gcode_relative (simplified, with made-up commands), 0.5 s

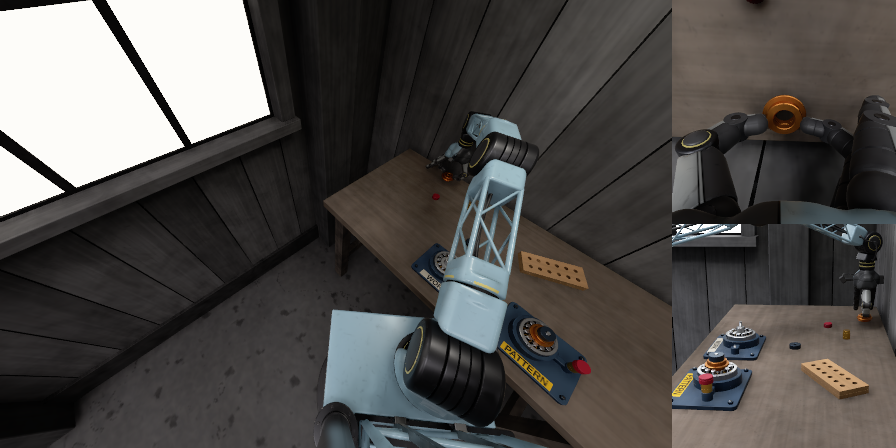R 939 -293 904, 0 -1 -100, 72 70 0, 39, tips 0 -32 159, 30 108 170, 0 31 160, -30 111 168. Base. Camera 14 209 1689, 58 5 -81, 9 -100 0

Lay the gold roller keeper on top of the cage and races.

G91 G1 X-86.6 Y18.6 Z26.7 A0.0 B0.0 C0.0 S25.0
M100 (ring) 0.0 -6.6 3.3
